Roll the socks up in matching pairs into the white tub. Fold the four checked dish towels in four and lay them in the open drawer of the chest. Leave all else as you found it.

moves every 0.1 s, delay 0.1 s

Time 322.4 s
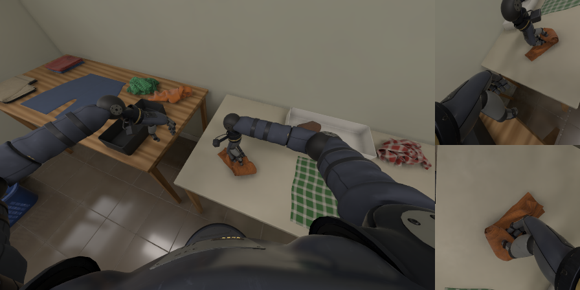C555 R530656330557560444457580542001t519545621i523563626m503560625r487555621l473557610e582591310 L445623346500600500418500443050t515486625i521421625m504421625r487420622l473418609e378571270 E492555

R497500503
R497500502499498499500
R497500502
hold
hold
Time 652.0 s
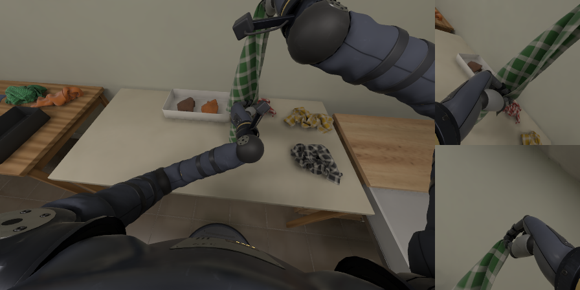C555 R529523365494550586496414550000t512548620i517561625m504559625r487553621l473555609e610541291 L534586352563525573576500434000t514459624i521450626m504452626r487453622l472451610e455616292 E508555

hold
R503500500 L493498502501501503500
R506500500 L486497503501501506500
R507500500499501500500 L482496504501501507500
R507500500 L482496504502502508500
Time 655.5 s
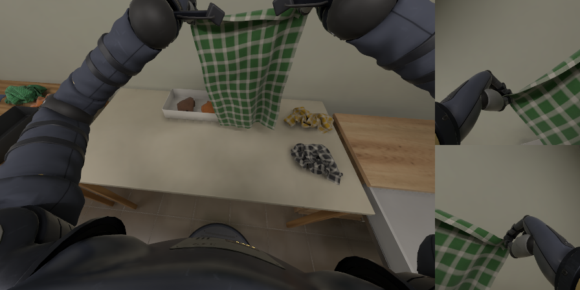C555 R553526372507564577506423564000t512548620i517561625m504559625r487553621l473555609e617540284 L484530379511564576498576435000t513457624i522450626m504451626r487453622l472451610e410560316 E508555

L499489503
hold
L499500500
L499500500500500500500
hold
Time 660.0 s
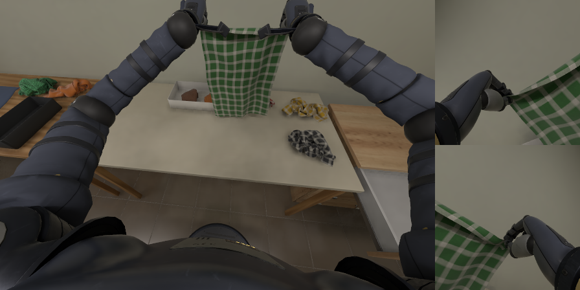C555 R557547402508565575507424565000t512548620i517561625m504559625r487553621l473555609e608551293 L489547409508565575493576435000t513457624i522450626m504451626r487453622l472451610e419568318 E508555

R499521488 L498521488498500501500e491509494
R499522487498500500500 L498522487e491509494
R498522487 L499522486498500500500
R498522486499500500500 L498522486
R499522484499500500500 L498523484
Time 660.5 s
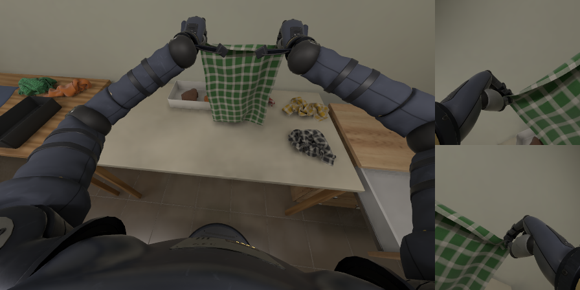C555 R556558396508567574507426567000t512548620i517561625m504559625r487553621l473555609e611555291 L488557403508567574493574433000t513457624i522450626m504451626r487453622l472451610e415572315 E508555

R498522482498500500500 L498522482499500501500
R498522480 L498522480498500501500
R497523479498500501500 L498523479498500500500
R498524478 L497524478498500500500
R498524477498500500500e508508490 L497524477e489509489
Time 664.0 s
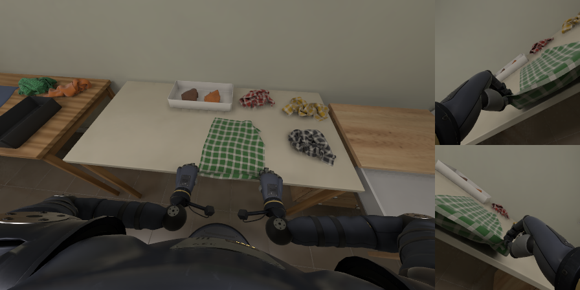C555 R547646305506583555509444583000t512548620i517561625m504559625r487553621l473555609e620600253 L478646312506583555491556417000t513457624i522450626m504451627r487453622l472451610e393609265 E508555

R498514484498500501500 L498513483
R498513484498500501500 L498513484498500500500
R498512484498500500500 L498513484498500500500
R498512485498500500500 L498512485498500501500
R498512486498500500500 L498512486
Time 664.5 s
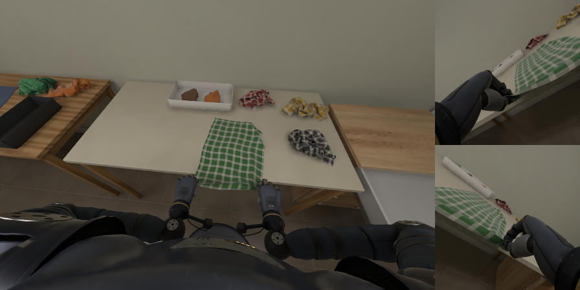C555 R546654296506585552509447584000t512548620i517561625m504559625r487553621l473555609e618603249 L478654303506585552491552415000t513457624i522450626m504451627r487453622l472451610e393610260 E508555

R499512485498500500500 L498512486498500500500
R499511485e497505497 L499511485498500500500
R499510486499500500500 L499510486
R499506493499500500500 L499507492
L499502498499500500500
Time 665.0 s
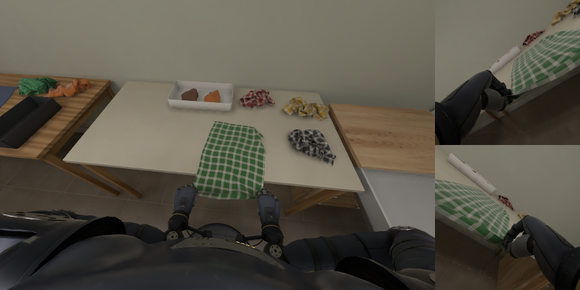C555 R545659289505586550509449586000t512548620i517561625m504559625r487553621l473555609e617605247 L477659296505586550491550414000t513457624i522450626m504451627r487453622l472451610e393612257 E508555

R500500500 L500500500
hold
hold
hold
Rt507521489i503479492m500490496r500501500 Lt506468482i497520490m501510493r500499500l500498500
Rt505506498i503487496m500495498r500503500l499503500 L500499500t504486494i499504498m500501497r500493500l501495500
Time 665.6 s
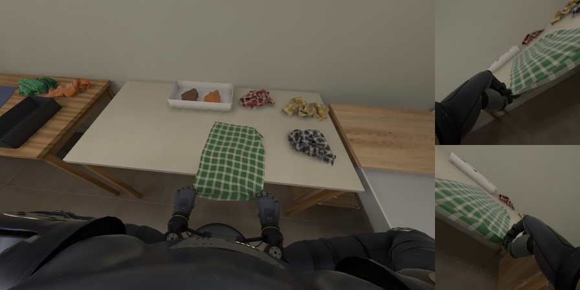C555 R545660288505587550509450586000t512548620i517561625m504559625r487553621l473555609e617606247 L477660295505587549491550414000t513457624i522450626m504451627r487453622l472451610e393612257 E508555

Rt503490503i502497499m500499499r500506500l499506500 Lt502504500i499494500m500492499r500492500l499486501
Rt501486504i500499500m500501500l500506500 Lt502510501i499489501m501491499r500490500l500491500
Rt501485504 Lt502512501i499492499m501492499r500493500
Rt500491502 Lt501510501l501498499
Rt500498500i500501500 Lt500503500i500500499m500499500
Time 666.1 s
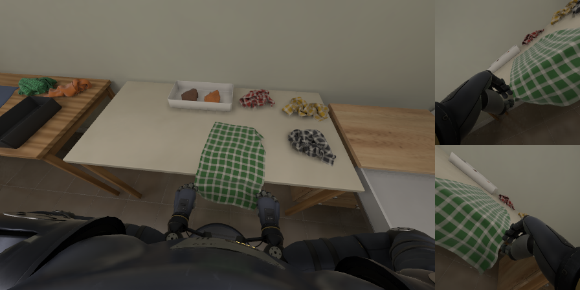C555 R545660288506587550509450586011t515533625i521559626m504559625r487559621l473562609e617606247 L477660295505587549491550414012t515466624i521439626m504440625r487441622l472440609e393612257 E508555

Rt500500499i500502500m500501500r500502500l500501500 Lt500502500i500499500m500498500r500497500l500496500
R500499500t500497500i500505500m500505500r500505500l500505500 Lt500503500i500497500m500496500r500494500l500494500
Ri500505500
L500499500r500497500
Lt500502500i500498500m500498500r500499500l500498500e501500504
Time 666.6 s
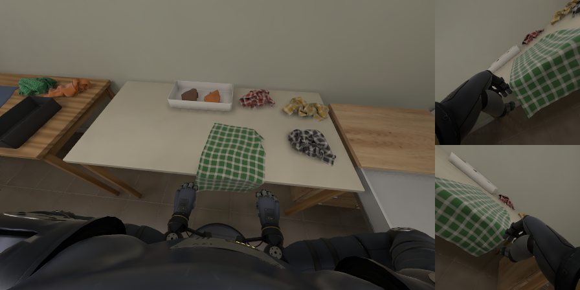C555 R545660288505587550509450586018t515530624i521563625m504564625r487564621l473566609e617606247 L477660295505587549491550414019t515470624i521436625m504436625r487435622l473434609e393612257 E508555

Rt500494500i500505500m500505500r500506500l500505500 Lt500506500i500495500m500495500r500495500l500495500
R500499500i500505500 Lt500505500l500495500
hold
hold
hold
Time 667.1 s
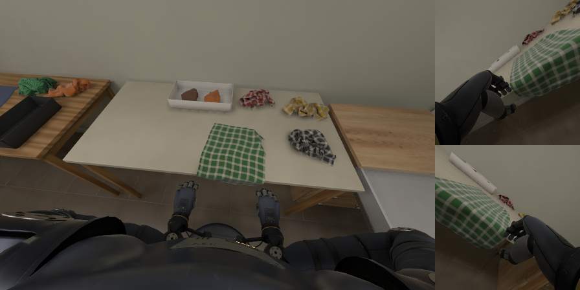C555 R545659288506587550509450586030t515525624i521569625m504569625r487570621l473571609e617605247 L477659295505587549491550414029t515475624i521431625m504431625r487430622l473429609e393611258 E508555

hold
hold
hold
hold
hold
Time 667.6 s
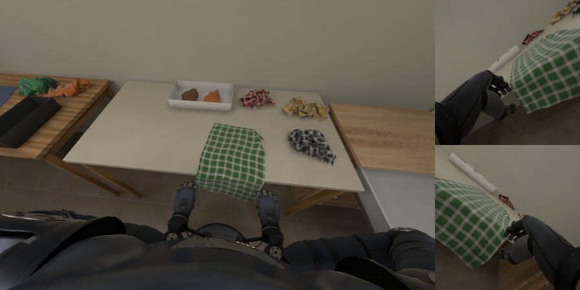C555 R545659288506587550509450586030t515524624i521569625m504569625r487570621l473571609e617605247 L477659295505587549491550414029t515475624i521431625m504431625r487430622l473428609e393611258 E508555

hold
hold
hold
hold
hold
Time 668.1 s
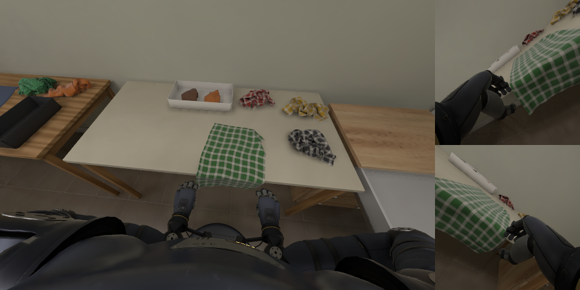C555 R545659288506587550509450586030t515524624i521569625m504569625r487570621l473571609e617605247 L477659295505587549491550414029t515475624i521431625m504431625r487430622l473428609e393611258 E508555

hold
hold
hold
hold
hold
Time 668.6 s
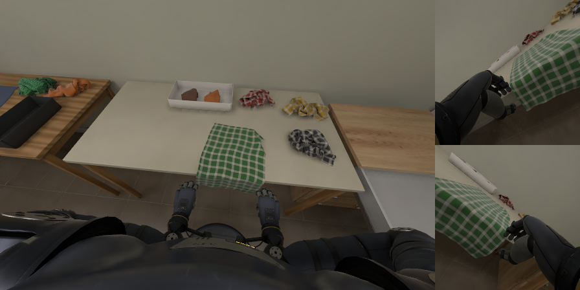C555 R545659288506587550509450586030t515524624i521569625m504569625r487570621l473571609e617606247 L477659295505587549491550414029t515475624i521431625m504431625r487430622l473428609e393611258 E508555

hold
hold
hold
hold
hold
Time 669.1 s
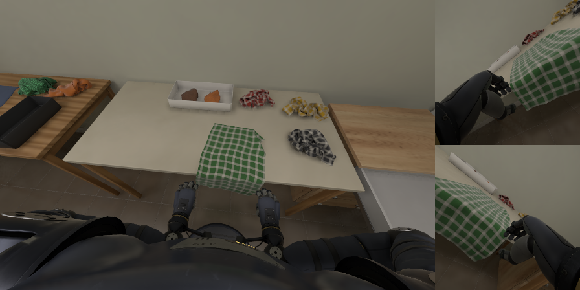C555 R545659288506587550509450586030t515524624i521569625m504569625r487570621l473571609e617606247 L477659295505587549491550414029t515475624i521431625m504431625r487430622l473428609e393611258 E508555

hold
hold
hold
hold
R501497504499501500500t500499500i500501500m500501500r500501500l500501500 L500496505t500501500i500499500m500499500r500499500l500499500
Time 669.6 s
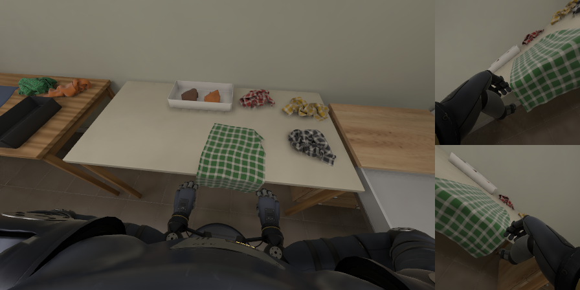C555 R545659288506587550509450586030t515524624i521569625m504569625r487570621l473571609e617606247 L477659295505587549491550414029t515475624i521431625m504431625r487430622l473428609e393611258 E508555

R502494509498501501500t500498500i500502500m500502500l500502500 L501493510499501500500t500502500i500498500m500498500r500498500l500498500
R502492512497501501500r500501500 L502492513497501501500
R502492512497501500500t500498500i500502500m500502500r500502500l499502500 L502492514497501501500t500503500i500498500m500498500r500498500l500498500
R503492512497501500500 L501492515498502500500t500502500
R503492514497502501500t500498500i500501500m500502500r500502500l500502500 L502492515497502500500t500502500i500498500m500498500r500499500l500498500
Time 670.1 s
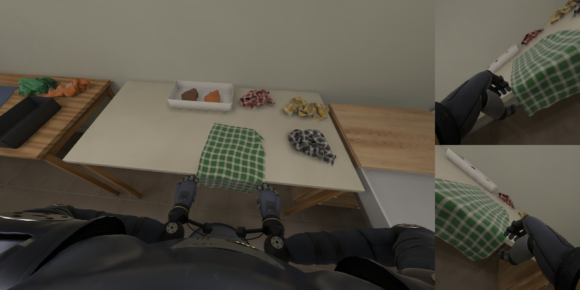C555 R546656293506589546511454588034t515522624i521571625m504571625r487572621l473574609e618603248 L477656301505588546489547412034t515478624i521429625m504429625r487428622l472426609e392610260 E508555

R503493515496502501500i500501500e502492510 L502492517496501501500i500499500m500499500l500499500
R503493516495501501500i500501500 L503494520495502501500t500501500i500499500m500499500r500499500l500499500
R504494518494502501500 L503494523494502501500
R504495519493502501500t500499500i500501500m500501500r500501500l500501500 L503494524493502501500t500501500i500499500m500499500r500499500l500499500e501492520
R504495520493502501500 L504494526492502501500e502491522
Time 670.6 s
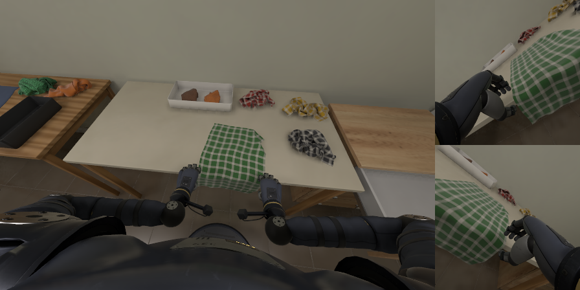C555 R548653302506593537515462591037t515521624i521573626m504573625r487573621l473575609e620599253 L479653311506592538485538409037t515479624i521427625m504427625r487427622l472425609e392607267 E508555

R504495521492502502500i500501500r500501500 L505495527492502502500t500501500i500499500m500499500r500499500l500499500e503492521
R504495522492502502500 L506496527492503502500e505492521
R505496522492503501500t501499500i500501500r500501500l500501500 L505496528492503501500t500501500i500499500m500499500l500499500
R505498522492503501500 L505498528492502501500
R505500522492503502500 L505500528492502502500
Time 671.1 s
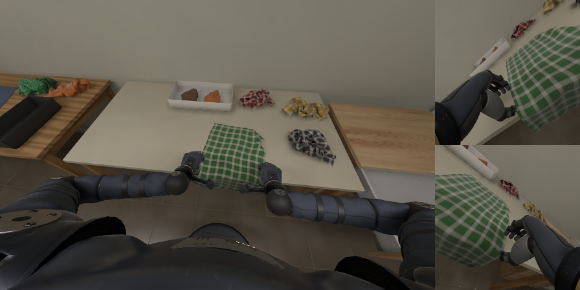C555 R550651313504597523520477595039t515520624i521574626m504574625r487575621l473576609e621595259 L481651326504597523480523405039t515480624i521426625m504426625r487426622l472424609e393602278 E508555

R505502522492503502500 L506502529492502502500
R505504523492503502500e498492514 L507504528492501501500
R505506521492502502500 L505506525492501501500
R504507517493502502500 L504507521493501502500
R503508512494502502500 L503508516494501502500
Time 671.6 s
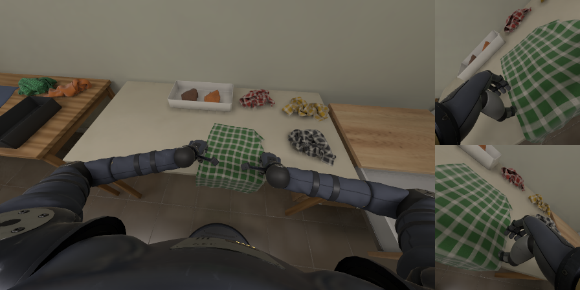C555 R553654325501600506526494596040t515519624i521574626m504574625r487575621l473577609e619591266 L484654341501600506477506403040t514480624i521426625m504425625r487426622l472423609e400600289 E508555

R502508508495502502500 L502508510495501501500e507497509
R501510504 L501510506e504498505
R500513502499500500500 L501513503499500500500
R500515501499500500500 L500515502499500500500
R500514501 L499514501
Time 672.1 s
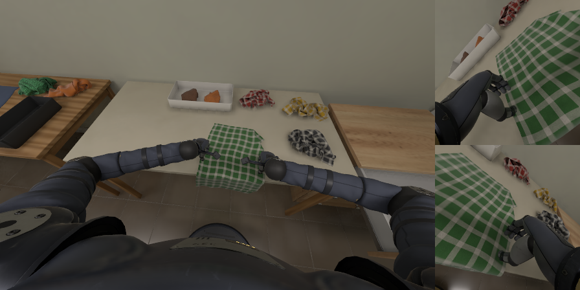C555 R553659327500600501527499596040t515519624i521574626m504574625r487575621l473577609e618592268 L485659344500600501476501403040t514480624i521426625m504425625r487426622l472423609e403600292 E508555

R500509500 L500509500
R500503500
L500500500500500500500
hold
R500500500
R500501500 L500500500
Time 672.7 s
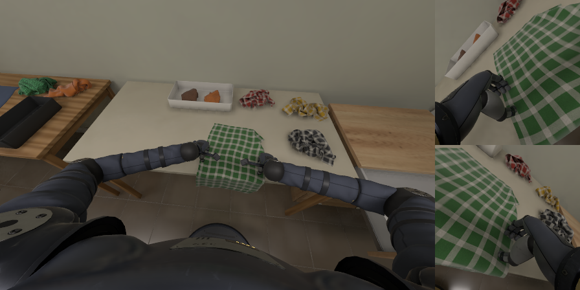C555 R553663327499600500527500596040t515519624i521574626m504574625r487575621l473577609e617593267 L485662344500600501476501403040t514480624i521426625m504425625r487426622l472423609e404601292 E508555

R500502500 L500501500
R500503500 L500502500
R500503500
R500503499m501501500 L500502499
Ri500499500r500497500l499497500 Lr500502500l500503500
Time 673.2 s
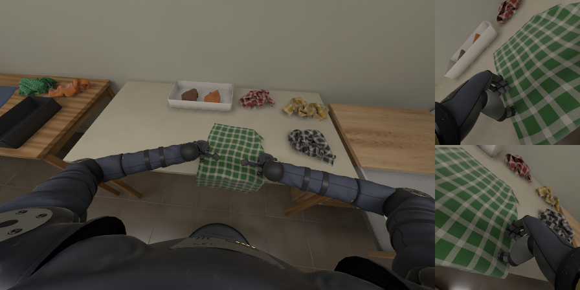C555 R553663328499600501527500596040t515519624i521574626m504574625r487575621l473577609e617594267 L485663344500600501476501403040t514480624i521426625m504425625r487426622l472423609e404601292 E508555

Rt500508499i500496499m500498500r500493500l499494500 L501502500t501494500i500504500m500502500r500505500l500506500
R500504500t501515497i500492498m500496499 Lt502485497i500508498m500504499
Rt502522495i499489498m500494499 L500502500t502477495i500512498m500506499r500504500
Rt502521494i499489498m500494499r500498500l500497500 Lt502479494i500512497m500507498r500503500l500503500
Ri500491499m500494500r500497500l500496500 L500502501t501488497i500507499r500504500l500503500
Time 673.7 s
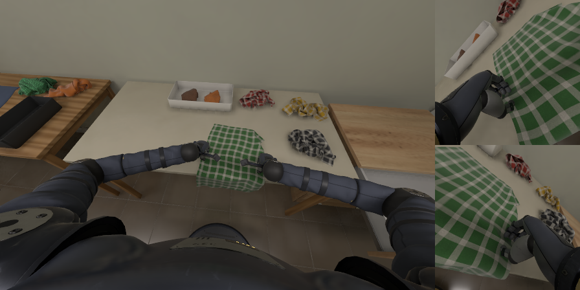C555 R553664328499600501527499596016t516536621i521565624m504569624r487568621l472571609e616594267 L485663344500600501476501403016t516463621i521435624m504430624r487431622l472429609e404601291 E508555

R500502499499500500500t500503500i500496500r500496500l500495500 Lt500499500i500502500m500504500r500505500l500505500
R500503499t499495503i500500501r500495500l500495500 Lt499506503i500499501m500502501r500505500l500505500
Rt499492504r500495500l500495500 L499502500t499509504i500497502
R501504499t499493503i500502501m500500501r500496500 Lt499508503m500500501r500503500l500503500
Rt499495502l500497500 Lm500500501
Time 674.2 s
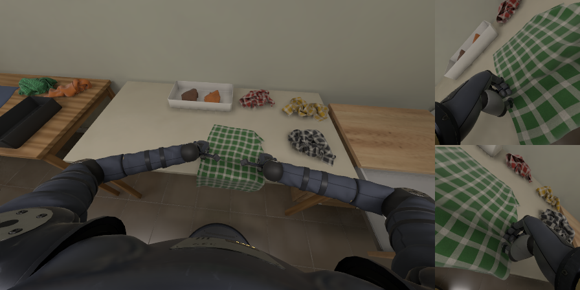C555 R553664328500600501527500596009t516538622i520560623m504564623r487562621l472564609e616594268 L485663345500600501476501403011t516463622i521439624m504435624r487437622l472435609e404602292 E508555

Rt499495501i500504501m500501501r500501500l500501500 L500502500t499505501i500496501r500499500l500499500
Rt499491502i500506502m500503502r500505500l500505500 Lt499507502i500494501m500498501r500495500l500495500
Rt499489502i501508502m500505502r500508500l500508500 Lt499509502i500493501m500497501r500493500l500493500
Rt499489502i501508502 Lt500509502
R501505499t500490501i501508501m500505501l500504500 Lt500509501i500496501
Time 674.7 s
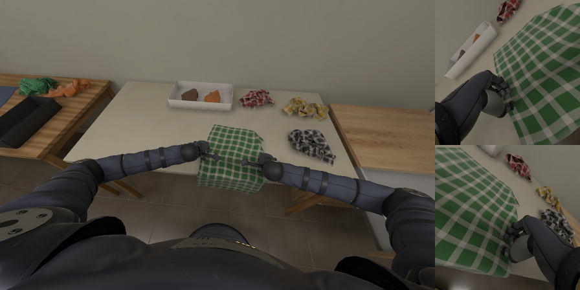C555 R553663328499600501527499596018t515531623i521563625m504565624r487567621l472568609e616594268 L485663345500600501476501403021t515469624i521434625m504433625r487433622l472431609e404602292 E508555

R501505499t500492501i500507501m500505501 Lt500508501i500497501m500498501
R501504499t500493501 Lt500507501i500499501
Rt500497501i500503501r500497500l500497500 Lt500503500i501500500m500499500r500503500l500502500
Rt501509499i500496499m500498500r500495500l500494500 L499503500t501495499i500503499m500501499r500506500l500506500
Rt502521495i500490498m500495499 Lt501488497i500506498m500503499
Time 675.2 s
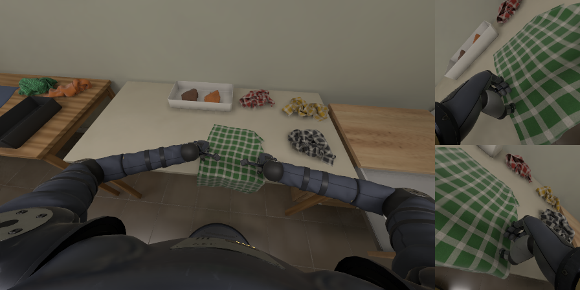C555 R553663328499600501527500596028t515525624i521568625m504569625r487567621l472569609e616594268 L485663345500600501476501403026t515474624i521433625m504432625r487433622l472431609e404601292 E508555

Rt503531489i499484495m500491498 Lt502482496i499509498m500505499
Rt503528488i499485495m500491498r500497500l500498500 Lt502478493i499511497m500506499
R500503499t501515493r500496500l500497500 Lt503476490i499513496m500507498r500501500l501501500
R500503499t501508497i500493498m500498500l500497500 Lt501486494i500509497m500506499r500503500l501503500
Rt500503500i500495500m500500501r500497500l500497500 L500502500t500493498i500506499m500503500r500504500
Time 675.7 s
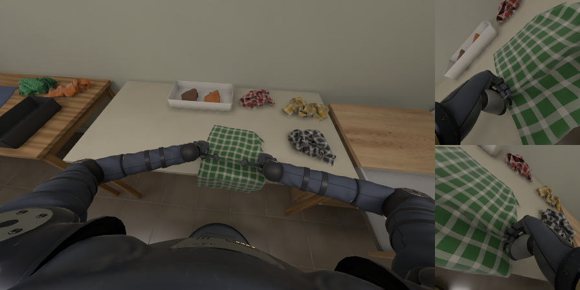C555 R553664328499600500527500596000t517545619i520559623m504559623r487561621l472563609e616594268 L485663344500600501476501403000t516455620i520441623m504440623r487438622l473436609e404602292 E508555

R501504500t500499501i500497500m500501501r500497500l500497500 Lt500499500i500504499m500501501l500503500
Rt499496502i500498500m500501501r500497500l500497500 Lt500502501i500503500m500500501r500503499l500503500
Rt499496502i500499500 Lt499503502l500503500
Rt499495502i501500501m500501501r501500500l500499500 L500503500t499505502i500501500r501500500l500501500
Rt499492503i501503502m500501502r500504500l500503500 Lt499510503i500496501m500498501r500498500l500498500
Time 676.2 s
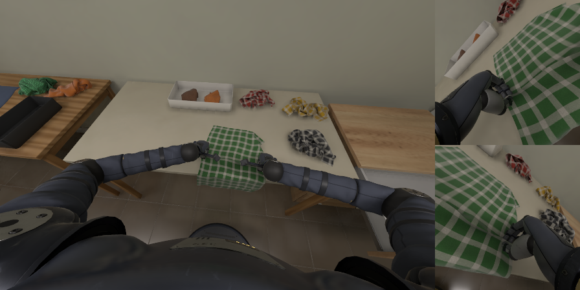C555 R553664328499600501527499596002t516541622i520557623m504559623r487557621l472559609e616594268 L485663345500600501476501403001t516458621i521443624m504441624r487442621l473441609e404602292 E508555

R500504498t500499501i500503501m500502501r500500501l500501500 Lt500503501i500498501m500499501r500502500l500501500
Rt501506499i500499500m500500501r500499500l500499500 Lt500497499i500501500r500502500
Rt501508498m500499500r500497500 Lt501493498i500503499m500501500
Rt501508497i500497499m500498500l500498500 Lt501491497i500504499m500502500
Rt501513495i500494498m500497499r500498500l500498500 Lt502485494i500507498m500504499
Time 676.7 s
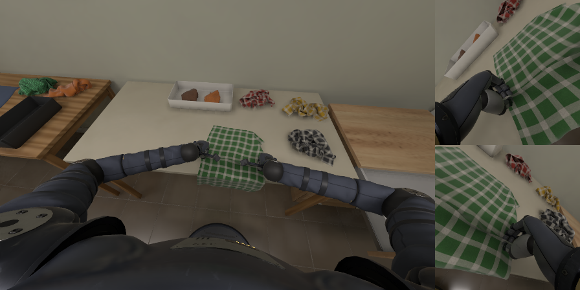C555 R553664328500600501527499596001t516542622i521557624m504558624r488557622l472559609e616594268 L485663345500600501476501403001t516458622i520443624m504441624r488443622l473442609e404602291 E508555

Rt502516493i500492497m500496499 Lt503478489i500512495m500506498
Rt503525487i499487495m500494498 Lt504472485i499516494m500507497r500501500l500501500
Rt504529484i499484494m500493498 Lt504471484i499517493m501508497
Rt504530483i499483493m500493497 Lt504471484r500502500
R501504499t504530482m501493497r500499500l500499500 Lt505470483i500519492m501507497r500502500l500502500
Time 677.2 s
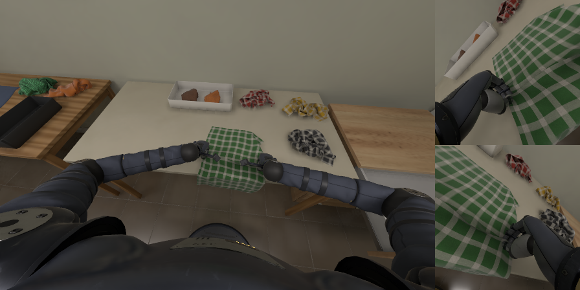C555 R553664328499600501527499596000t516544622i521557624m504556624r488556622l473557609e616594268 L485663345500600501476501403000t516456621i520442624m504444623r488444622l473443609e404602292 E508555

Rt504531482i499481492m501492497r500498500l500498500 Lm500508497r500502500
Ll500502500
Li495519492r500501500
Ri500480492r500499500l500499500 Lt503472483m500509496r500501500l500501500
Rt505531482 Ll500501500
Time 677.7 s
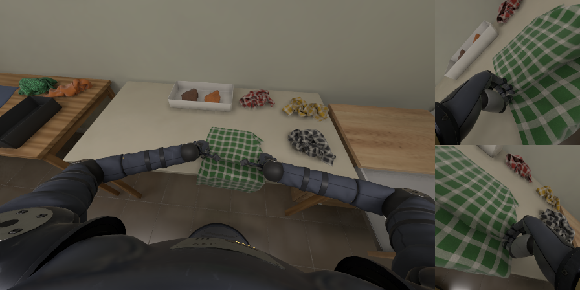C555 R553664328499600501527500596000t516544622i520558624m505555624r488554622l473555609e617594268 L485663345500600501476501403000t517453621i527444624m504445624r488447622l472445609e404602292 E508555

Rm500492496 Lr500501500l500501500
Rt504531481r500499500l500499500 L500503500t503472483r500501500l500501500
R500500500m500491496 L500499500
R500494500 L500492501r500501500
R500487501t504531482 L500486502499500500500m501509496l500501500
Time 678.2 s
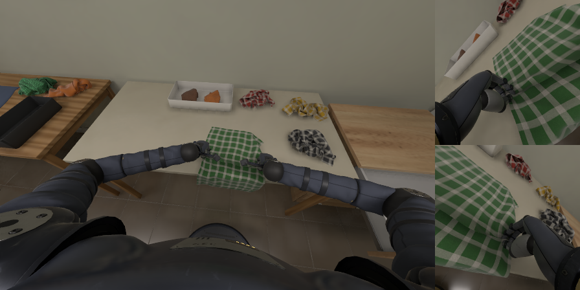C555 R553663327499600500527500596000t516546622i524556625m504555624r488552622l473554609e617594267 L485663344500600501476501403000t517452621i528445625m503445624r488448622l472446609e404601291 E508555

R500483501i496481491 L500482502
R500482502499499499500 L499482502
R500481502 L500482502499500501500i491518492
R500481503500499500500 L499481503
R500481504 L500480503500500500500t503472483r500501500
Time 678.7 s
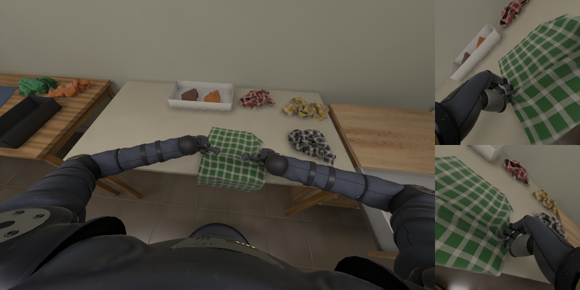C555 R553654328500600499526501596000t516547622i525556625m504556624r488552622l473554609e618591268 L485653345499600499476499403000t517452621i529446625m503446624r488449622l472447609e403598293 E508555

R500479505501499499500e503489506 L500479504501499500500m502510496
R499477506501498499500 L499478506501499500500t504473484
R500477509501498500500 L499477508501499499500l500501500
R500477512501498500500 L499476509502498499500e499489508
R500475514502498500500 L500475511
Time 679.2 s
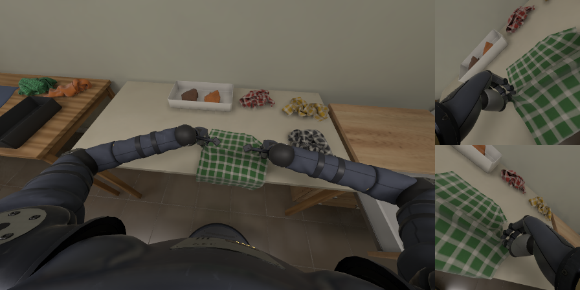C555 R553642332500600501524499597000t516547622i525556625m504556624r488552622l473554609e619586271 L484641349500600501478501403000t517450621i530446625m505444625r488449622l472448609e402595296 E508555

R500474516502498500500 L500474512501499500500
R500474518501498499500 L499474514502498500500
R500474520501498499500 L499474514502498500500
R500474520502498500500e498486511 L500474516502498500500
R501474521502498500500 L500474516
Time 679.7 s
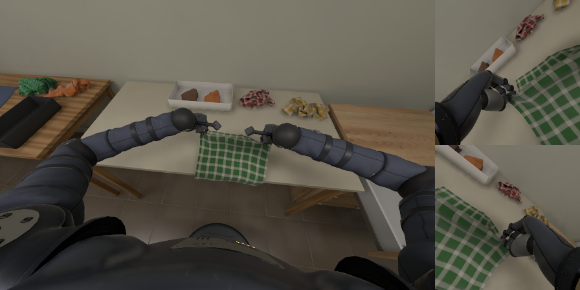C555 R553628342501600504520496598000t516547622i525556625m504556624r488552622l473554609e619580275 L484627356500600504481504402000t517450621i530446625m505444625r488449622l472448609e403589301 E508555

R501475521502498500500 L500475516501499500500
R500476520502498500500 L500476516502498499500
R500477520502498499500 L500477516502498499500
R501478520502498499500 L500478516502498500500
R501479520 L500480517e506488509
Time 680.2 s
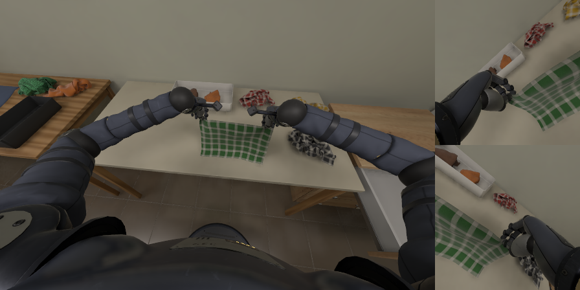C555 R553614353502600507516492598000t516547622i525556625m504556624r488552622l473554609e617573281 L484614365501600507484507402000t517450621i530446625m505444625r488449622l472448609e406584306 E508555

R501481520502499500500 L501481517502499500500
R501482520502499500500 L500482517502499500500
R501484519502498500500 L500483516502498500500
R501484519 L501485516
R501486518501499500500 L501486515501499499500
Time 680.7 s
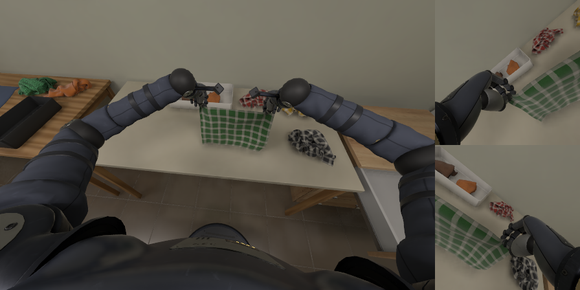C555 R554604365502599510513490599000t516547622i525556625m504556624r488552622l473554609e614568286 L484604375500599510487510401000t517450621i530446625m505444625r488449622l472448609e410578311 E508555

R501487517501499500500e495492507 L501487514501499499500
R501488516502499500500e495491507 L501488514502499500500
R501489516 L500489513502499500500
R501490515501499500500 L500489512
R501490514501499500500 L501491512501499500500
